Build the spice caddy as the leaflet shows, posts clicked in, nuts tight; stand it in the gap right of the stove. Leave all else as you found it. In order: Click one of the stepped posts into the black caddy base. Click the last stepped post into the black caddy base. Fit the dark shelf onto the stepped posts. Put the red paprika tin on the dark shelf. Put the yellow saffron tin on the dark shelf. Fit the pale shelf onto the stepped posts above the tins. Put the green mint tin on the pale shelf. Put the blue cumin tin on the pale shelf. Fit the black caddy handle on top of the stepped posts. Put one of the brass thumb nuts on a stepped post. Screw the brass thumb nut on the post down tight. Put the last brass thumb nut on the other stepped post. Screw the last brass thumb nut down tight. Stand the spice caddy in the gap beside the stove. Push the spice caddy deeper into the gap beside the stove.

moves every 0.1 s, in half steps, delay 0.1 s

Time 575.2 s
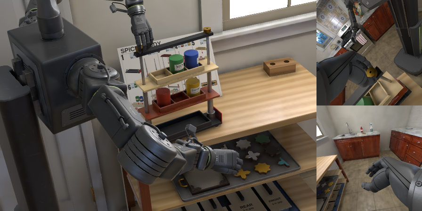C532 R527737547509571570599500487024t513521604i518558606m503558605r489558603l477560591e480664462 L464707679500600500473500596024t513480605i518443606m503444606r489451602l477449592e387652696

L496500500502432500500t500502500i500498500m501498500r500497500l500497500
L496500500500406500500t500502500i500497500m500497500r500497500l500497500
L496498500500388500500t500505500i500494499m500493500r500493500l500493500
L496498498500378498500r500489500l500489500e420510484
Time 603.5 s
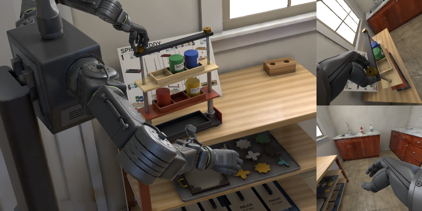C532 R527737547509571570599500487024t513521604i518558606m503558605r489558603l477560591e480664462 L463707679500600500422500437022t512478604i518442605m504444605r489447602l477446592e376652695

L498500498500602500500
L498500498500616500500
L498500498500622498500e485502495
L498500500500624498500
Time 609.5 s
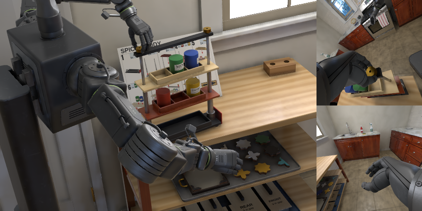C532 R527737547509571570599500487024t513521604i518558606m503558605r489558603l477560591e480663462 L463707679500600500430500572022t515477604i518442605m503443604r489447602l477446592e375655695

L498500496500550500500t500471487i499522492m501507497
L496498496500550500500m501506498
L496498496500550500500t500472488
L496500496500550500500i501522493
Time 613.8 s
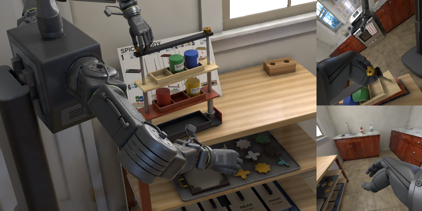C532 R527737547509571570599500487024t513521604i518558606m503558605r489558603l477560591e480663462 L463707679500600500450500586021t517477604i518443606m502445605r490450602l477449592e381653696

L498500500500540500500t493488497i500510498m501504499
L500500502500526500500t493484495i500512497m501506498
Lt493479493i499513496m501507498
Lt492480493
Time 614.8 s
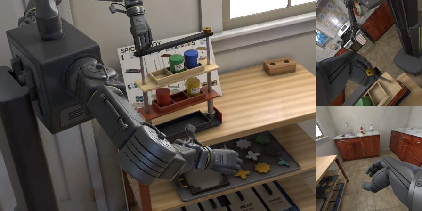C532 R527736547509571570599500487024t513521604i518558606m503558605r489558603l477560591e480664462 L463707679500600500473500596021t518477604i518444606m503443606r490450602l477449592e387653696

Lt499502500i500499500m500498500r500497500l500497500
Lt499502500i499498500m500497500r500497500l500497500
Lt498505500i499494500m500494500r500493500l500493500
Lt495512500i499489499m500490500r500485500l499486500
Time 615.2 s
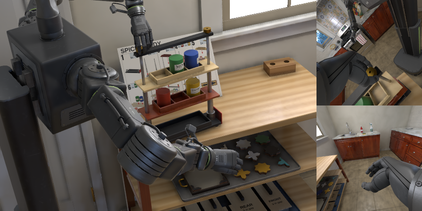C532 R527737547509571570599500487024t513521604i518558606m503558605r489558603l477560591e480664462 L464707679500600500473500596027t519480604i517440606m502440606r490447602l477446592e388653697

Lt495510500i500491499r500485500l500487500
Lt496506500
Li501499500m501498499l500495500
hold
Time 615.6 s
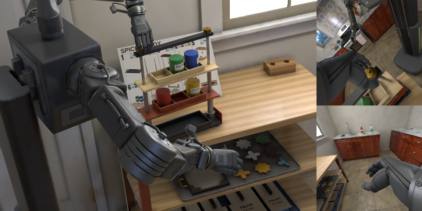C532 R527737547509571570599500487024t513521604i518558606m503558605r489558603l477560591e480664462 L464707679500600500473500596046t514490604i517431605m502432606r490432602l477432592e387653697

Li500501500m501500500
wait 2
L498498498500492500500t500495500i500505500m500505500r500504500l500504500
L498498498500480500500t500486499i500507500m500503500
L498498498500456500500t500498500i500502500r500502500l500501500
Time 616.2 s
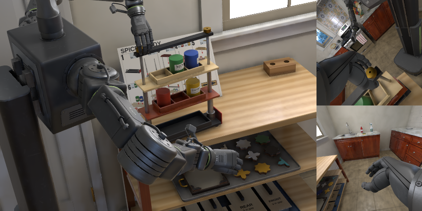C532 R527737547509571570599500487024t513521604i518558606m503558605r489558603l477560591e480664462 L464707679500600500471500596042t513488604i517434605m504434605r490433602l477431592e387653696

L498500498500432500500t500492499i500505500m500503499r500502500l500501500
L496500498500414500500t500503500i500499500m500502500l500501500
L496498498500412498500e437506490
L498496498500434498500i500498500
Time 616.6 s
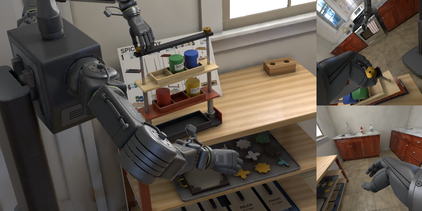C532 R527736547509571570599500487024t513521604i518558606m503558605r489558603l477560591e480664462 L463708679499600501433499574034t513483604i517436605m504436605r490435602l477433592e377654695

hold
hold
hold
hold
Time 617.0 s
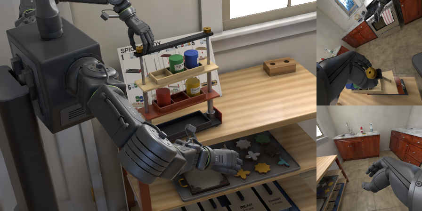C532 R527737547509571570599500487024t513521604i518558606m503558605r489558603l477560591e480663462 L464707679500600500422500562036t513485604i517436605m504436605r490436602l477433592e374654695

hold
hold
hold
L496500498
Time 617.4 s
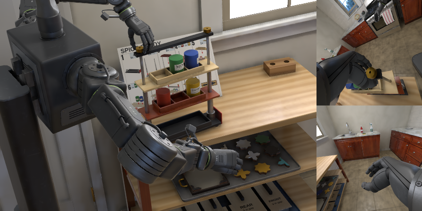C532 R527736547509571570599500487024t513521604i518558606m503558605r489558603l477560591e480663462 L463707679500600500422500562036t513485604i517436605m504436605r490436602l477433592e374654695

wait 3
Lt500498500i500502500m500503500r500502500l500502500
Lt500496500i500508500m500505500r500505500l500508500
Li500504500m500505500l500510500
Lt500497500i500504500m500505500r500504500l500504500
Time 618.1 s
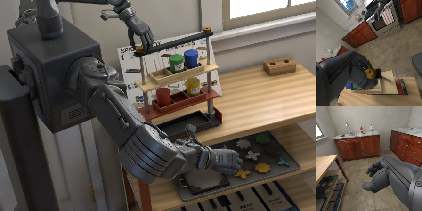C532 R527737547509571570599500487024t513521604i518558606m503558605r489558603l477560591e480663462 L463707679500600500422500562032t513483604i517438605m504439605r490438602l477436592e373655695

Lt500497501i500499500m500505500r500504500l500503500
L496498500r500504500
Lt500501500i500501500m500501500r500504500l500502500
Lt501484495i500510498m500505498r500504500l500503500
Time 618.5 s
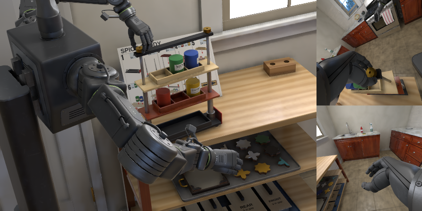C532 R527737547509571570599500487024t513521604i518558606m503558605r489558603l477560591e480663462 L463707679500600500422500562026t513480605i517440605m504443606r490444602l477443592e373655695

Lt503468486i500518494m500510495
Lt506458476i499525490m500515493
L498498498500502500500t504466483i499521492m500512495
L500498498500514500500t505465483i499523492m501514495r500502500l500502500
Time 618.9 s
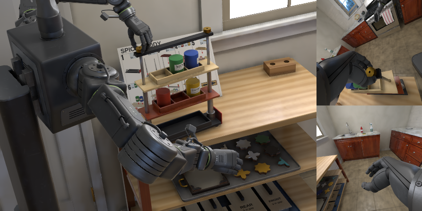C532 R527737547509571570599500487024t513521604i518558606m503558605r489558603l477560591e480663462 L463707679500600500422500563021t513477603i517442605m503443605r490447602l477445592e373655695

L500498498500526500500t506464481i501524491m502515495
L500498498500536500500t506463480i500525491
L498498498500542500500t504466483i501522492m501513494
L498498498500544500500t500473489i500517495m500511496
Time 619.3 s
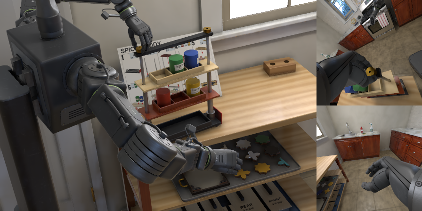C532 R527737547509571570599500487024t513521604i518558606m503558605r489558603l477560591e480663462 L463707679500600500430500571021t515477604i517442605m503443606r490449602l477447592e376654695

L496498496500544500500t497480493i499513496m500508497e537492504
L496498496500544500500t496481493
L496498496500544500500t495483495i499512497m502506498
L498498496500544500500t494484495
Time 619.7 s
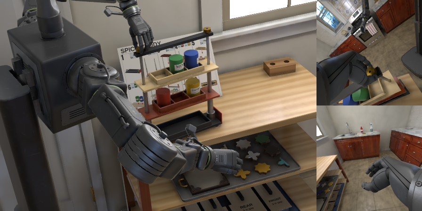C532 R527737547509571570599500487024t513521604i518558606m503558605r489558603l477560591e480663462 L463707679500600500449500586020t517476604i518442605m502444605r490449602l477447592e381654696

L496498496500542500500t493481493i499514496m502507497
L498498498500530500500t493480493m501509497
L498500500500518500500t492479492i500513496
hold
